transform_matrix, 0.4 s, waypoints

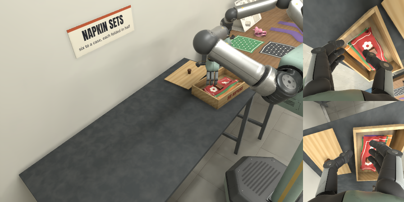R 606 -127 166, 0 0 -100, -100 -1 0, 41, tips 0 -11 145, 23 47 146, 0 47 147, -23 47 146. L 488 129 152, 1 -1 -100, 72 -69 1, 46, tips 0 33 145, 23 -31 147, 0 -31 147, -23 -31 147. Base. Camera -194 1038 934, 64 -43 -64, -61 -79 -9
right matrix: 0.007 -1.000 -0.002 0.606 -1.000 -0.007 -0.005 -0.127 0.005 0.002 -1.000 0.166; gripper: 0.041; thumb: 0.000 -0.011 0.145; index: 0.023 0.047 0.146; middle: 0.000 0.047 0.147; ring: -0.023 0.047 0.146
left matrix: 0.692 0.722 0.006 0.488 0.722 -0.691 -0.011 0.129 -0.004 0.012 -1.000 0.152; gripper: 0.046; thumb: 0.000 0.033 0.145; index: 0.023 -0.031 0.147; middle: 0.000 -0.031 0.147; ring: -0.023 -0.031 0.147
base: 0.000 0.000 0.000

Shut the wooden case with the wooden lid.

right matrix: 0.007 -1.000 -0.002 0.606 -1.000 -0.007 -0.006 -0.127 0.006 0.002 -1.000 0.166; thumb: 0.000 -0.012 0.145
left matrix: 0.413 0.911 0.002 0.477 0.910 -0.413 -0.011 0.168 -0.009 0.006 -1.000 0.155; gripper: 0.047; thumb: 0.000 0.034 0.145; index: 0.023 -0.032 0.147; ring: -0.023 -0.032 0.147
base: 0.000 0.000 0.001
